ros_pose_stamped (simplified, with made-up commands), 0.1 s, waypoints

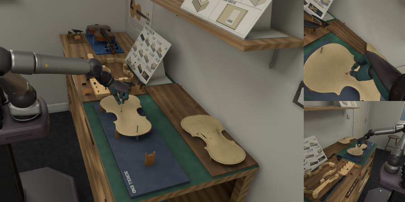R 484 -137 113, 8 1 -100, 100 0 8, 0, tips 16 39 125, 16 55 126, 6 45 65, -10 42 58, -22 40 53. Base. Camera 164 -1165 775, 36 78 -52, 92 -38 8
pose: {position: {x: 0.4840, y: -0.1372, z: 0.1134}, orientation: {x: 0.708, y: 0.705, z: 0.032, w: 0.021}}
gripper: {position: 0.0000}
thumb: {thumb_x: 0.0157, thumb_y: 0.0392, thumb_z: 0.1249}
index: {index_x: 0.0160, index_y: 0.0554, index_z: 0.1264}
middle: {middle_x: 0.0064, middle_y: 0.0446, middle_z: 0.0652}
ring: {ring_x: -0.0104, ring_y: 0.0418, ring_z: 0.0578}
little: {little_x: -0.0216, little_y: 0.0405, little_z: 0.0528}
base: {forward: 0.0000, left: 0.0000, turn_left: 0.000}

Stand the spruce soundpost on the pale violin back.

pose: {position: {x: 0.4846, y: -0.1375, z: 0.1104}, orientation: {x: 0.708, y: 0.705, z: 0.032, w: 0.021}}
thumb: {thumb_x: 0.0169, thumb_y: 0.0472, thumb_z: 0.1225}
index: {index_x: 0.0173, index_y: 0.0469, index_z: 0.1238}
middle: {middle_x: 0.0064, middle_y: 0.0446, middle_z: 0.0660}
ring: {ring_x: -0.0096, ring_y: 0.0411, ring_z: 0.0583}
little: {little_x: -0.0212, little_y: 0.0404, little_z: 0.0528}
base: {forward: 0.0000, left: -0.0002, turn_left: 0.000}
